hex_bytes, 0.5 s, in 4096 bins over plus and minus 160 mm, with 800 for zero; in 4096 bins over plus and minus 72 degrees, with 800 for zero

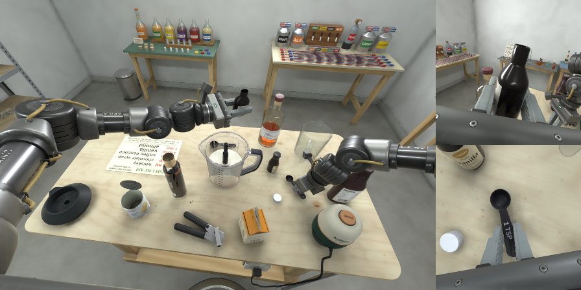R 317 671 364, -11 97 23, 90 0 43, 17. L 91 380 507, 94 4 32, 31 16 -94, 34. Base. Head 5 49. Camera 692, 0 75 66, 100 0 0

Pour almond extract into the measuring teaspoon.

9977983EC800800800E01827B9558B5DA77B517C33800800800800800
